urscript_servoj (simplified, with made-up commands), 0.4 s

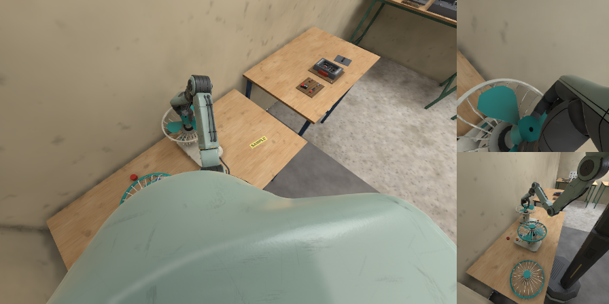R joints 15 27 96 26 -96 -41, 677 -53 240, 0 -3 -100, 82 57 -2, 25, tips 20 26 148, 20 85 150, 8 54 76, -13 51 67. Torso joints 694. Base. Camera 89 -26 915, 42 -19 -89, -40 -92 0
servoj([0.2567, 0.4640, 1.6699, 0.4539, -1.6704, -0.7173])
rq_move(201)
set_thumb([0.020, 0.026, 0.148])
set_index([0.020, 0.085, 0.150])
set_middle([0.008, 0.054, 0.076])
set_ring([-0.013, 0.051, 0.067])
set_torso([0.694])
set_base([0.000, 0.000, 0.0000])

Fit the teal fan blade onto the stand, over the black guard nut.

servoj([0.2565, 0.4529, 1.6558, 0.4526, -1.6460, -0.7293])
rq_move(235)
set_thumb([0.021, 0.052, 0.142])
set_index([0.024, 0.060, 0.143])
set_middle([0.008, 0.053, 0.076])
set_ring([-0.013, 0.051, 0.068])
set_base([0.000, 0.000, -0.0002])
